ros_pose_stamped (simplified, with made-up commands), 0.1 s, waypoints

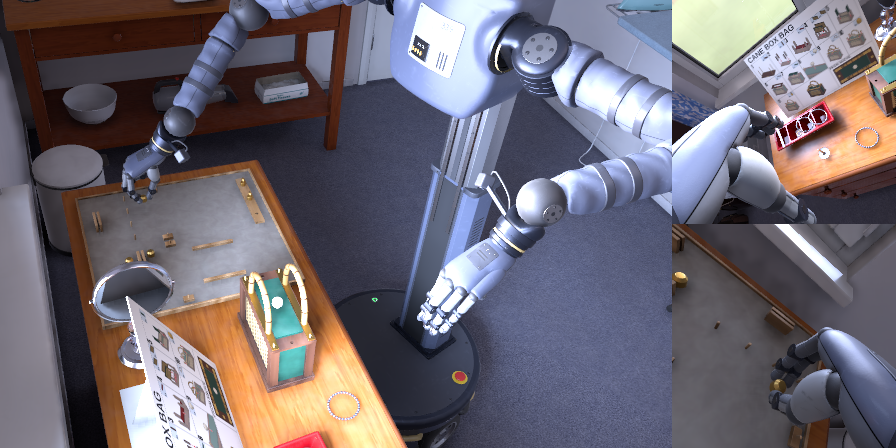R 581 -441 53, 0 0 -100, 95 -30 0, 9, tips 15 34 124, 24 58 125, 6 58 125, -10 41 58, -21 40 53. L 461 419 362, 0 0 -100, -99 17 0, 96, tips 15 12 123, 21 -106 124, 4 -106 125, -13 -107 122, -28 -104 102. Base. Camera 1156 828 1202, -53 -53 -67, -76 64 9
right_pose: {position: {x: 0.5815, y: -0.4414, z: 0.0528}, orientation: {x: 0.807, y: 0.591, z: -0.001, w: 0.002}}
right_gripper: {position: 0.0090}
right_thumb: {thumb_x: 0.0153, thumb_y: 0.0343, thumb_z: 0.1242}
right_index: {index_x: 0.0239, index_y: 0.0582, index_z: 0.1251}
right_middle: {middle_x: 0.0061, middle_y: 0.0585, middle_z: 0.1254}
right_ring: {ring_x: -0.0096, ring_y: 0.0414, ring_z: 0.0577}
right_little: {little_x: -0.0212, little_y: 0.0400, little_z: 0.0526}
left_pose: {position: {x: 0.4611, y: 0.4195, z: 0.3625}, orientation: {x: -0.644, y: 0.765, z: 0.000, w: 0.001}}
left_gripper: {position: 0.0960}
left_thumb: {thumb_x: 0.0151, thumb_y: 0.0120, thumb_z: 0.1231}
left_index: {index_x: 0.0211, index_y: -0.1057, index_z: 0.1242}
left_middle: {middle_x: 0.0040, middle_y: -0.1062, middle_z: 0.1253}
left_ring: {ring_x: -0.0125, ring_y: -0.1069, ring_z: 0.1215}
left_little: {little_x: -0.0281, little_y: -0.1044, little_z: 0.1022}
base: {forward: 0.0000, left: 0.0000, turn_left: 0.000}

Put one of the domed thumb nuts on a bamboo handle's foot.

right_pose: {position: {x: 0.5811, y: -0.4404, z: 0.0717}, orientation: {x: 0.806, y: 0.592, z: -0.001, w: 0.001}}
right_gripper: {position: 0.0000}
right_thumb: {thumb_x: 0.0153, thumb_y: 0.0433, thumb_z: 0.1212}
right_index: {index_x: 0.0231, index_y: 0.0540, index_z: 0.1237}
right_middle: {middle_x: 0.0060, middle_y: 0.0534, middle_z: 0.1234}
right_ring: {ring_x: -0.0106, ring_y: 0.0424, ring_z: 0.0557}
right_little: {little_x: -0.0211, little_y: 0.0407, little_z: 0.0517}
left_pose: {position: {x: 0.4613, y: 0.4189, z: 0.3623}, orientation: {x: -0.644, y: 0.765, z: 0.000, w: 0.001}}
